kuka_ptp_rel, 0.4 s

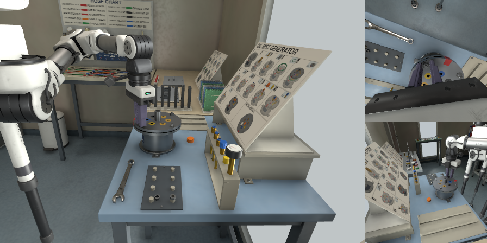R joints -82 107 69 138 63 90 -80, 529 36 968, 0 0 -100, -34 94 0, 20. Torso joints 576. Camera 485 -579 1237, 26 88 -40, 96 -26 5

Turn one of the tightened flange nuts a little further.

PTP_REL {A1 0.06, A2 0.01, A3 0.10, A4 -0.07, A5 0.02, A6 -0.03, A7 0.00}
GRIP(0.0)
